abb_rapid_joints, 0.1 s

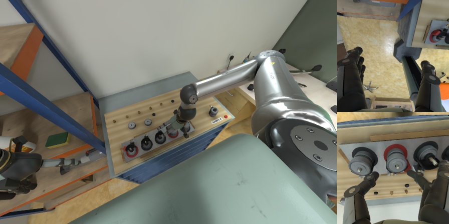R joints 86 54 -110 136 -68 -33 76, 397 -209 944, 27 5 -96, -2 100 5, 64, tips 0 -42 145, 23 98 133, 0 40 147, -23 96 134. L joints 138 68 -129 142 -81 15 -111, 348 314 1105, 0 0 -100, 0 -100 0, 126, tips 0 76 145, 23 -74 147, 0 -74 147, -23 -74 147. Torso joints 833. Base. Camera 120 -30 1549, 52 -25 -81, -43 -90 0
T_ROB_R: MoveAbsJ [85.8,54.3,-109.8,135.5,-68.1,-33.0,75.7], vmax, fine, tool0;
T_ROB_R: g_MoveTo 63.9;
T_ROB_R: Set_thumb [0.0,-41.7,144.9];
T_ROB_R: Set_index [23.0,97.8,133.1];
T_ROB_R: Set_middle [0.0,39.9,146.7];
T_ROB_R: Set_ring [-23.0,96.4,133.9];
T_ROB_L: MoveAbsJ [137.7,68.1,-128.8,141.6,-81.3,15.1,-111.1], vmax, fine, tool0;
T_ROB_L: g_MoveTo 126.1;
T_ROB_L: Set_thumb [0.0,75.7,144.9];
T_ROB_L: Set_index [23.0,-74.1,146.5];
T_ROB_L: Set_middle [0.0,-74.1,146.5];
T_ROB_L: Set_ring [-23.0,-74.1,146.5];
Set_torso [832.7];
Set_base [0.0,0.0,0.0];

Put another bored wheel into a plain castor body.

T_ROB_R: MoveAbsJ [86.8,61.0,-108.3,131.7,-65.0,-29.4,64.6], vmax, fine, tool0;
T_ROB_R: g_MoveTo 66.8;
T_ROB_R: Set_thumb [0.0,-43.4,144.9];
T_ROB_R: Set_index [23.0,101.9,130.2];
T_ROB_R: Set_middle [0.0,41.1,146.6];
T_ROB_R: Set_ring [-23.0,102.4,129.9];
T_ROB_L: MoveAbsJ [137.7,68.0,-128.8,141.6,-81.3,15.1,-111.1], vmax, fine, tool0;
